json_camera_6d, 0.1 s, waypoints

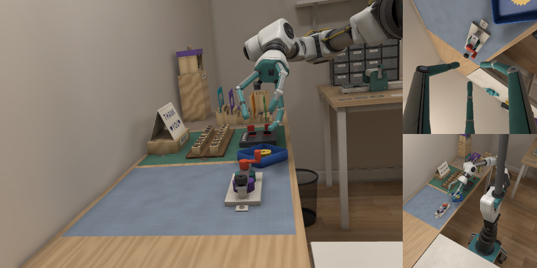R 137 -39 804, -24 77 -59, 96 10 -25, 60, tips 0 -36 199, 31 18 200, -32 18 199. Camera 311, -12 -96 -23
{"arm": {"position": [0.137, -0.039, 0.804], "rotation": [0.135, 0.631, 0.764, 0.962, 0.102, -0.254], "gripper": 0.060, "thumb": [0.000, -0.036, 0.199], "index": [0.031, 0.018, 0.200], "middle": [-0.032, 0.018, 0.199]}}

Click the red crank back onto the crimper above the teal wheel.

{"done": true}
